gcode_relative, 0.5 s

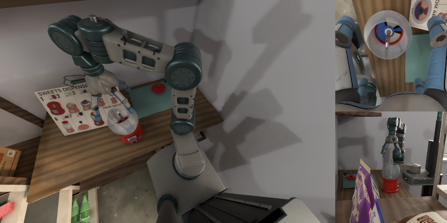R 385 231 318, 0 1 -100, 63 -78 -1, 160, tips 0 -94 157, 93 0 157, 0 93 157, -93 0 158. Base. Camera 5 136 705, 51 -22 -83, -39 -92 0

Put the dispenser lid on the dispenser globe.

G91 G1 X93.4 Y-91.8 Z-17.1 A0.1 B-0.1 C2.9 S160.4
